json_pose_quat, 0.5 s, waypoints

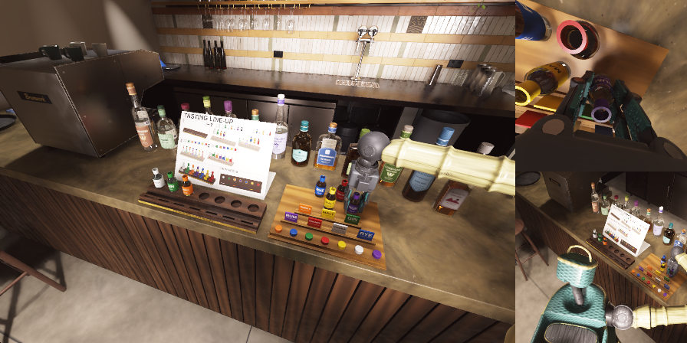R 590 -507 61, -1 0 -100, -57 -82 1, 35. Base. Head -16 36. Camera 135 -25 616, 78 -22 -59, -27 -96 0
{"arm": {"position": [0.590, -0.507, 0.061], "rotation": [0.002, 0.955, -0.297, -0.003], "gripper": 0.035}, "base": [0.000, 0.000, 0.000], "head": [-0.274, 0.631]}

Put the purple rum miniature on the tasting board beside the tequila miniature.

{"arm": {"position": [0.589, -0.505, 0.090], "rotation": [0.002, 0.955, -0.297, -0.002], "gripper": 0.024}}
